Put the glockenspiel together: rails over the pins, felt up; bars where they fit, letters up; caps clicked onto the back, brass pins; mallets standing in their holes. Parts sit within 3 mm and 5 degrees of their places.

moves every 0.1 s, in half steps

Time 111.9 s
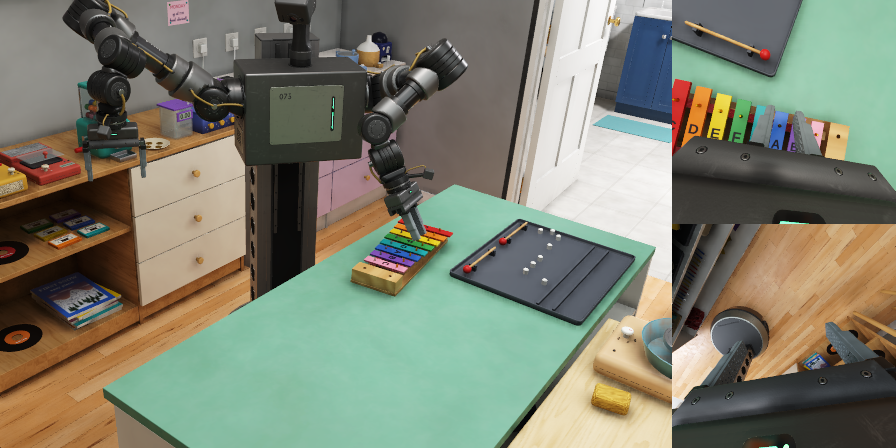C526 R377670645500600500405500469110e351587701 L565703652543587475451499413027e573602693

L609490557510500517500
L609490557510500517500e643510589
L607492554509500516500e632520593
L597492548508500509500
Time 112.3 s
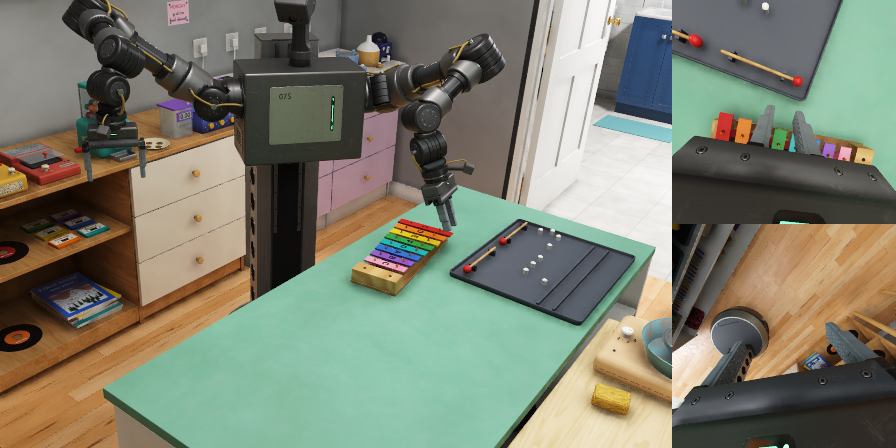C526 R376670645500600500405500469110e351587701 L586702663533593481451499413027e600603709

L581492541
L556494530
L536496519500500500500
L519498510
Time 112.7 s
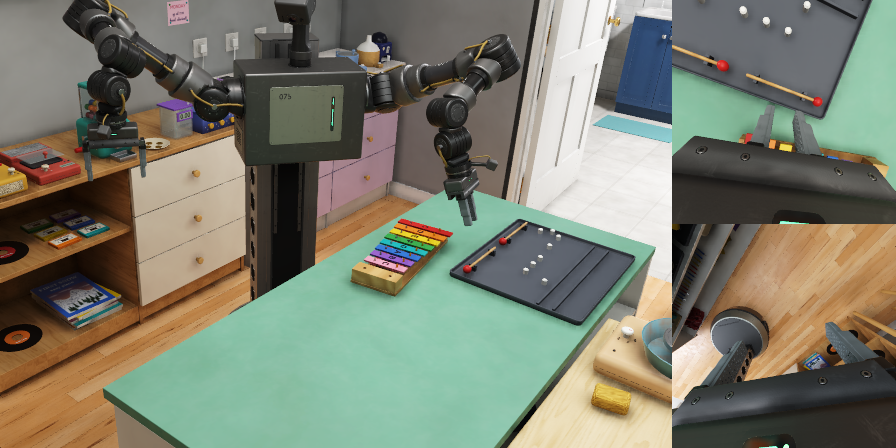C526 R376670645500600500405500469110e351587701 L598700670531593483451500413027e611604720

hold
hold
hold
hold
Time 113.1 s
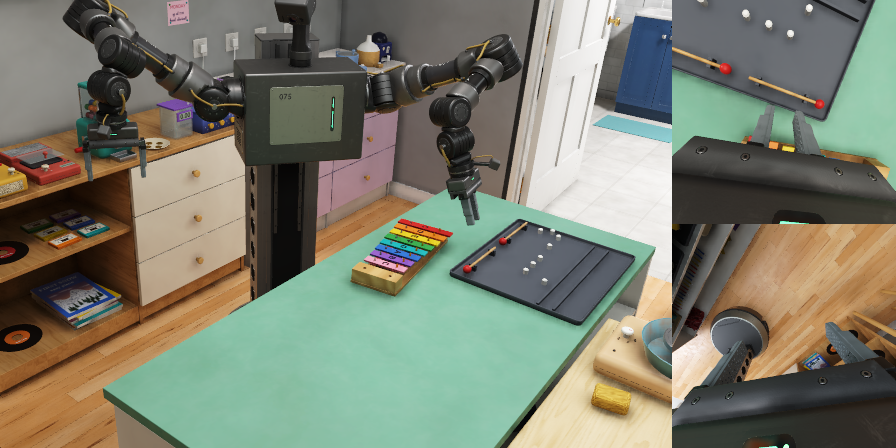C526 R377670645500600500405500469110e351587701 L599700670531593483451500413027e612604721

hold
R500498500
R500494500e500494500 Le498496497
R500488500e500486500 Le499492494
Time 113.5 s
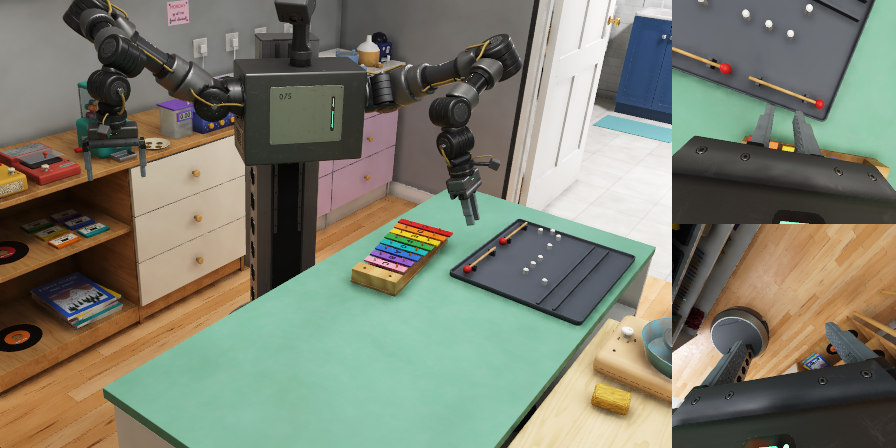C526 R377670645500600500405500469110e351586701 L599700670531593483451500413027e612604721

R500480500e500480500 L500500500e501490490
R500474500e499474498 L500502500e503492489
R501468502e500468500 Le502490487
R501462502e500462500 Le503488485
